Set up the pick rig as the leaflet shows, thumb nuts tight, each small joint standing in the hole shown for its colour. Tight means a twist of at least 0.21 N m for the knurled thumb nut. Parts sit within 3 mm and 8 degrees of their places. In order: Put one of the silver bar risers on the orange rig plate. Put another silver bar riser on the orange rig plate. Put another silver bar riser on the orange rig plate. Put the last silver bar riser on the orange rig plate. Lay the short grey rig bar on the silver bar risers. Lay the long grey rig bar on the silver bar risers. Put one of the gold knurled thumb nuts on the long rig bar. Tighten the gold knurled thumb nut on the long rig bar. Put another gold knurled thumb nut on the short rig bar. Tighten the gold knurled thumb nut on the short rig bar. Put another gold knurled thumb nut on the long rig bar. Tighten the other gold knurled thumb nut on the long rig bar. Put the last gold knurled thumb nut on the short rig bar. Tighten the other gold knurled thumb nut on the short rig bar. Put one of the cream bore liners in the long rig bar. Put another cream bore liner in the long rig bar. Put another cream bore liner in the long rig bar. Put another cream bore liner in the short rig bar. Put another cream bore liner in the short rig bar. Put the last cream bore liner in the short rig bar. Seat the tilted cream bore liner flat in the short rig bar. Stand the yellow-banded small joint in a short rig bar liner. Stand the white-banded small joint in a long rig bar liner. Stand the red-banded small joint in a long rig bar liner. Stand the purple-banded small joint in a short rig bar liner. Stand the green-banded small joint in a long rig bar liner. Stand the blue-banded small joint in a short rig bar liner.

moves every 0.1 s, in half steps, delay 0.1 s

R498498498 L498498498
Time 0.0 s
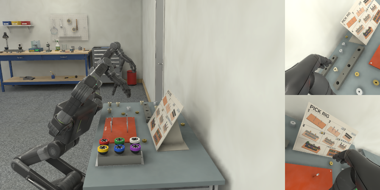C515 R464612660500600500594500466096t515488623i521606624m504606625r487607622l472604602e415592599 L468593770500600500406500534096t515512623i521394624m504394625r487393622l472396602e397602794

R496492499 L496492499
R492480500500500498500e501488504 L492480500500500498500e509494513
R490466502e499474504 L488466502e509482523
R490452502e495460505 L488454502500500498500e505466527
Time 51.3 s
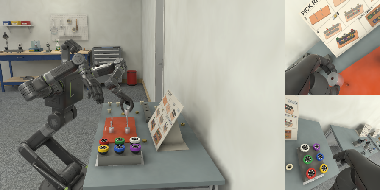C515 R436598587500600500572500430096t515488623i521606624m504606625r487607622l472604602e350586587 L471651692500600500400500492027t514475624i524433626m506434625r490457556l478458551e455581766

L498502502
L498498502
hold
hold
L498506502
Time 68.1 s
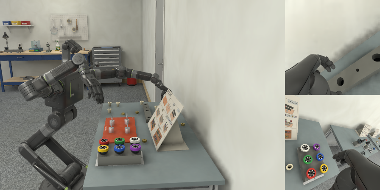C515 R436598587500600500572500430096t515488623i521606624m504606625r487607622l472604602e349586587 L552662793500600500400500491059t515490624i524416626m506416625r490460566l479461560e451602809

L498498500
L498504500
L498510500
L498524500
L500534500498500500500
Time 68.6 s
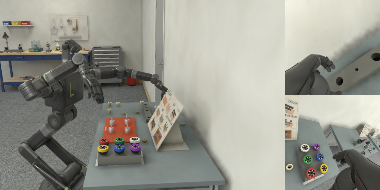C515 R436598587500600500572500430096t515488623i521606624m504606625r487607622l472604602e349586587 L551664793500600500400500491059t515490624i524416626m506416625r490460566l479461560e451603809

L500540500
L498538500t500496500i500503500m500503500
L498528500t500490500i500508500m500508500
L498516500t500487500i500512500m500512500
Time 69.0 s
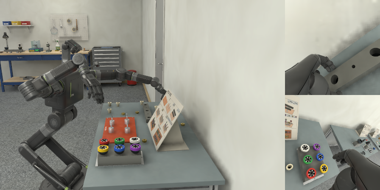C515 R436598587500600500572500430096t515488623i521606624m504606625r487607622l472604602e349586587 L552672793500600499400500491055t515488624i524418626m506418625r490460566l479461560e452608807

L498506500t500489500i500512500m500512500
Lt501496499i499502499m500502499
Lt502483497i498508498m499507497r500500498l500500498
Lt503470492i498513496m499512495r500500497
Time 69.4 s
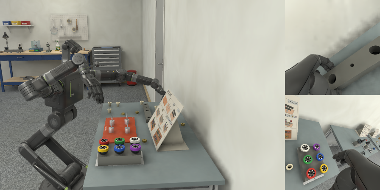C515 R436598587500600500572500430096t515488623i521606624m504606625r487607622l472604602e349586587 L552673793500600499400500491046t514485625i524424626m507424626r490460566l479461560e452608807

Lt503467491i498516497m499515496l501500497
Lt503466491i499517497m500516496r500500497
L498498500r500500497l501499498
L498490500l501500498
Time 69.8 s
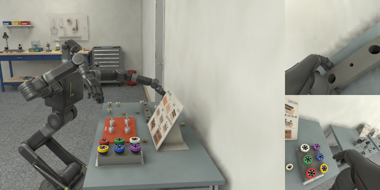C515 R436598587500600500572500430096t515488623i521606624m504606625r487607622l472604602e349586587 L552673793500600499400500491044t514483624i524424625m506423625r490460562l479461556e452608807

L498478500502500500500r500500497l500500498
L498450500e499470506
L495422497r500499497l500500498e496456511
L485394485e492446520
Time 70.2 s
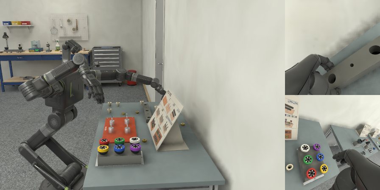C515 R436598587500600500572500430096t515488623i521606624m504606625r487607622l472604602e349586587 L552668793500600500400500491044t514482624i524424625m507423625r490460559l479460554e451603808

L472390473r500499498l500499498e485444525
L460398455e484444524
L448416441e480452524
L434440425t504467490r499499499l500499499e482460522
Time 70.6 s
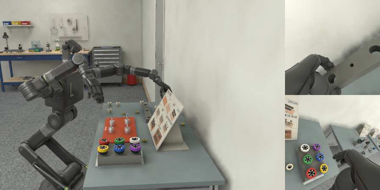C515 R436598587500600500572500430096t515488623i521606624m504606625r487607622l472604602e349586587 L547651788500600500400500491044t514482624i524424626m507423625r490459557l479459552e448594813

L427460419e487466515
L424480413
L423488411
L421494410
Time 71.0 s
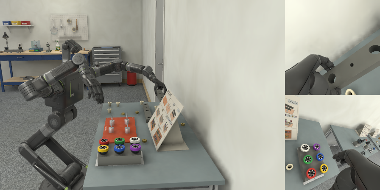C515 R436598587500600500572500430096t515488623i521606624m504606625r487607622l472604602e349586587 L533642772501600501400501491044t515482624i524423626m507423625r490458556l478459551e445587817

L421494412e505484485
L424494413e508480478
L424494413e514480467
L423494411e515484464
